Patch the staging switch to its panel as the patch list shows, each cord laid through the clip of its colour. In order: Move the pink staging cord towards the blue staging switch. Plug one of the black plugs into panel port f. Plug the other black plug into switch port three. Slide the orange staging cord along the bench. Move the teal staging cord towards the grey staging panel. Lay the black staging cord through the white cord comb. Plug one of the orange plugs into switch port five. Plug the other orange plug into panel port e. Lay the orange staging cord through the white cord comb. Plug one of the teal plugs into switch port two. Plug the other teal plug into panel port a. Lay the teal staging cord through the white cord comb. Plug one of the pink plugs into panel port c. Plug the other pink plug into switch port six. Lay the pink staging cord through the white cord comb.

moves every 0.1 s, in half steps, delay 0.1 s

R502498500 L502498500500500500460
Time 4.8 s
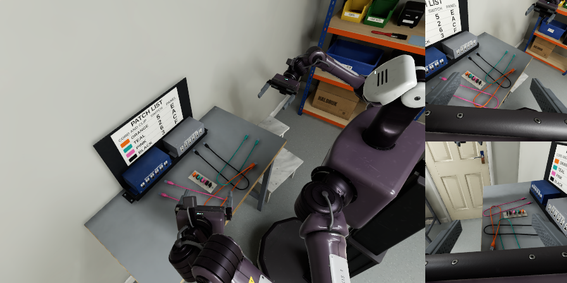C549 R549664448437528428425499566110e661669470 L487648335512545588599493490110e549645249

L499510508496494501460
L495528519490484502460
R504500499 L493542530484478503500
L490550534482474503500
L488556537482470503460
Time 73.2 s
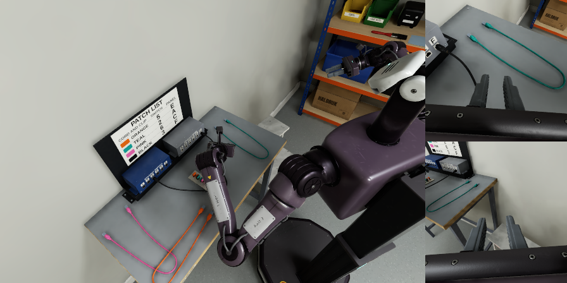C549 R633681518408539507508500600030e711660438 L499708426518565574597501475022e505690309

L485514407490536502500e487422452
L487516405489534504500e489422459
L489520404487534506500e493444473
L489520404487534508500e497464484
L489518404489532508500e497462486
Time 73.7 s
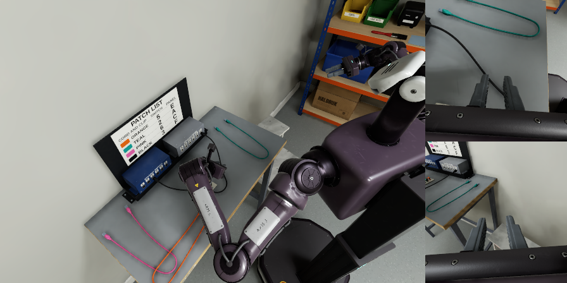C549 R633681518408539507508500600030e711660438 L495713401538572558583501444022e503671295

L491518416489528506500e497454484
L492516432491522506500e494454489
L495508460495514505500e495470495
L499502486
hold
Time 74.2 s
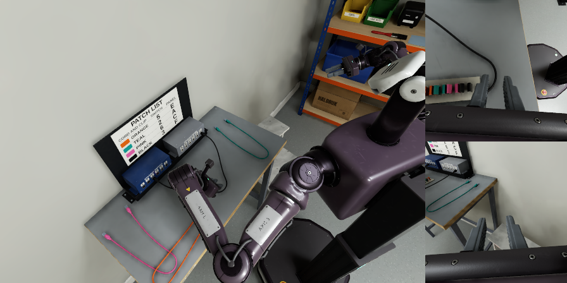C549 R633681518408539507508500600030e711660438 L492716382545579543568501427022e503661291

L502500498
hold
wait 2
L504500501
L507502507502502498500
L510502512504504497500
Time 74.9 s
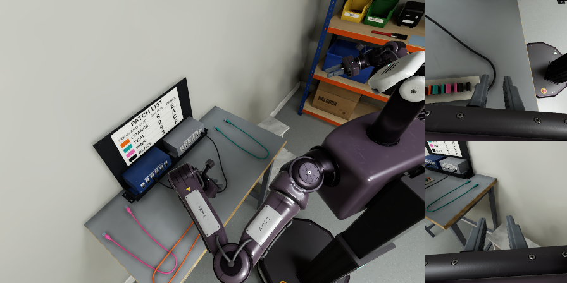C549 R633681518408539507508500600030e711660438 L492717382545579542568501426022e502661292

L516502519504506497500e486508515
L521502525503508495500e482512522
L523502528505510495500e482510522
L528502531507512495500e480508524
L533502535507514495500e479510528
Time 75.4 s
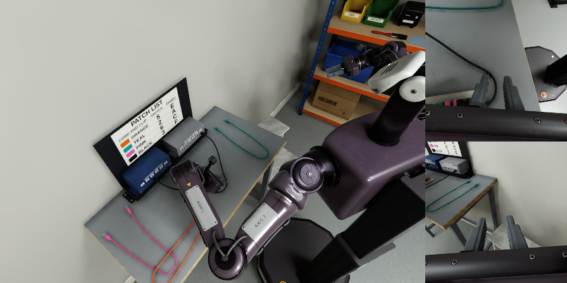C549 R633681518408539507508500600030e711660438 L497717388551576541563501422022e499663295

L535500538505514495500e477508531
L537500538505514495500e474502533
L539500538505516495500e472502538
L539498536505518495500e472494538
L536498532504518497500e471490540
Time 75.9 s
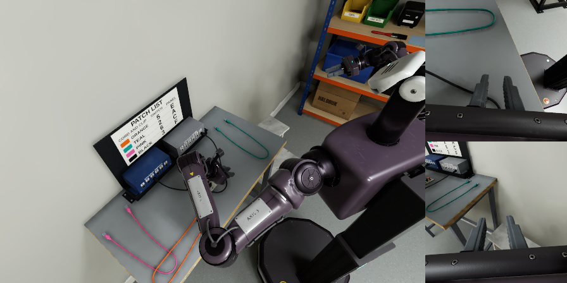C549 R633681518408539507508500600030e711660438 L507718398560571537551502414022e493665304

L535498526504518497500e473488540
L533498523502516500500e474480537
L528498517500516502500e474474537
L521500512500516502500e476472537
L513500506498514502500e479466532
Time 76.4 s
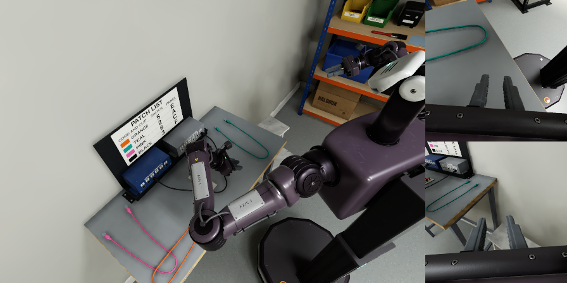C549 R633681518408539507508500600030e711660438 L516718406566570528536503407022e486661314

L506502501497510505500e481458528
L499502494495508507500e484456523
L490500488495506507500e491452516
L480502481495504507500e493454505
Re493508505 L475502476495500507500e498456502
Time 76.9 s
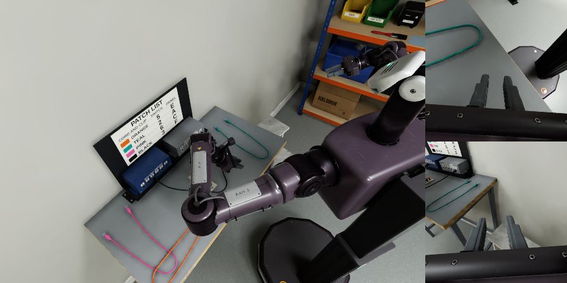C549 R633681518408539507508500600030e711660438 L517719407565574519526501404022e482650321

L471500473495498507500e501458496
L466496472496496509500e504460491
Re498496502 L466502468495492507500e510470486
L461498466497490507500e512472479
L461496464497490505500e512476477
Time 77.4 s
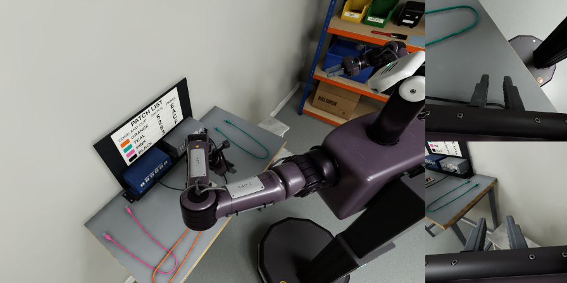C549 R633681518408539507508500600030e711660438 L508719401559579517529498404022e483637319

L465496464499488504500e516480475
L465496466498486502500e514482477
L469498465498486502500e515484473
L472498467500486502500e517490472
L476498468502486500500e517494472
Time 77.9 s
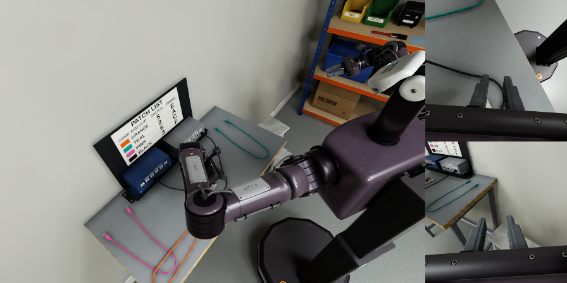C549 R633680518408539507508500600030e711660438 L497718392554581522541498409022e487630311

L479498471502488500500e514496479
L483500473502488500500e514498479
L487500476502488498500e514500479
L490498479504490497500e513504481
L493500483502492498500e508504488
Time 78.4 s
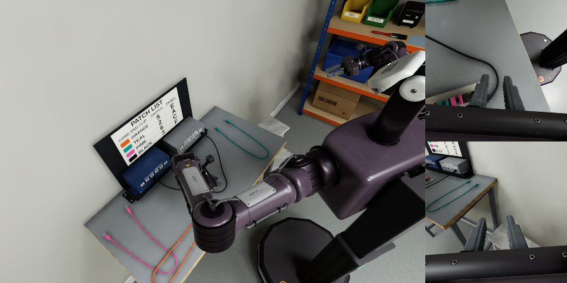C549 R633681518408539507508500600030e711660438 L492718385552580530552499414022e492628304

L496500487502494500500e507502493
L496500489502496500500e506502489
L499500492502496500500
L499500496
hold
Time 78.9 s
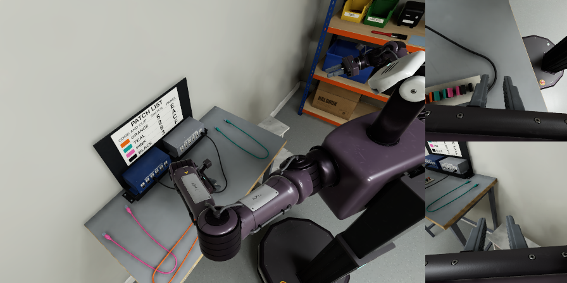C549 R633681518408539507508500600030e711660438 L490718382551579535556500417022e495628300

hold
hold
L509514502
L516532507
L523544512500502498500
L525550514
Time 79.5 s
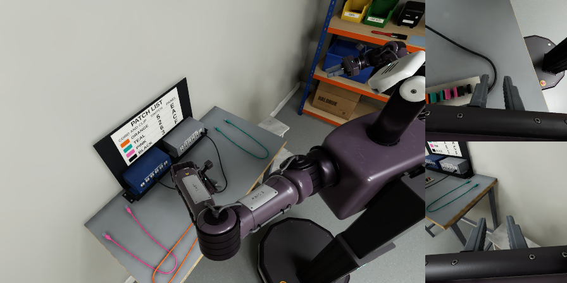C549 R633681518408539507508500600030e711660438 L491722383551579535557500418022e494629301

L521548512
L514540508
L509534502
L506530499
L502518500
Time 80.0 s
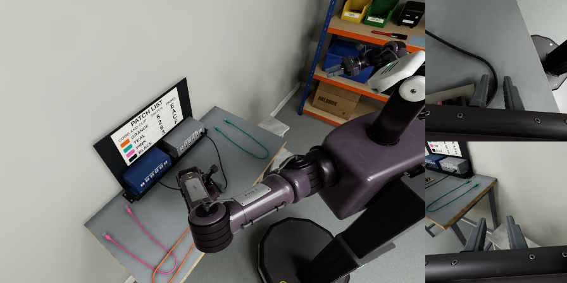C549 R633681518408539507508500600030e711660438 L496734386552578534556500417022e490634306

hold
L500500500498500502478
hold
L502500498500500500500
hold
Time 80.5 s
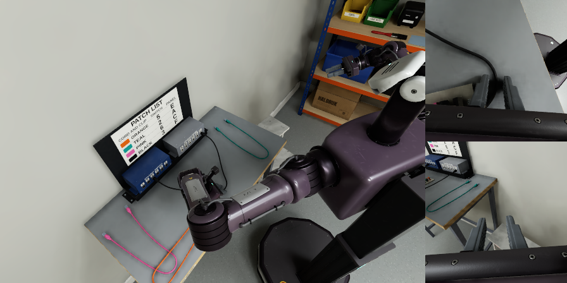C549 R633681518408539507508500600030e711660438 L496736386551579534556499417022e489634307

L502500498
hold
hold
hold
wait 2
L496476499
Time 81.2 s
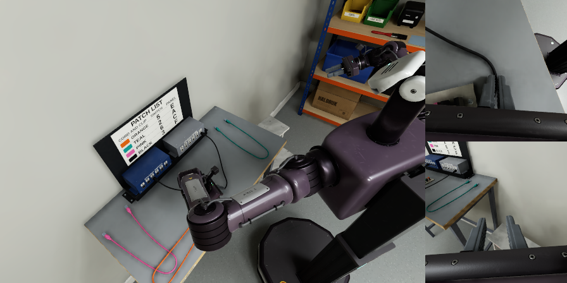C549 R633681518408539507508500600030e711660438 L496736386551579534556500417004e489634307

L488452500498502502500
L466442504497506505500
L446448506497508507500
L433468510495510507500
L431488511495510507500
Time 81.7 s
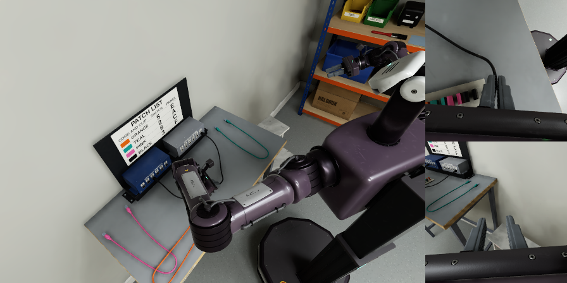C549 R633681518408539507508500600030e711660438 L487724387549582530552500415004e488634308

L450500507497508505500
L474506503497504505500
L484506499499502504500
L485504497e494494513
L486506501498502502500e491484520
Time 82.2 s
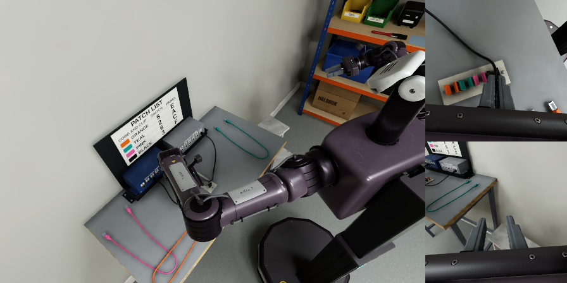C549 R632681518408539507508500600030e711660438 L477725389548584525548499412004e485639313

L492506503498502502500e492488522
L496502503
hold
hold
hold
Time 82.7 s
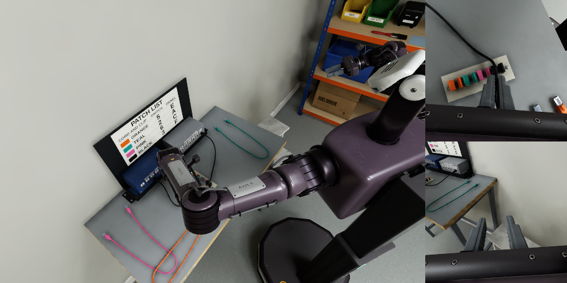C549 R633681518408539507508500600030e711660438 L475726390547585524547499412004e484635316

L502498498
hold
L504498497
hold
L502498498
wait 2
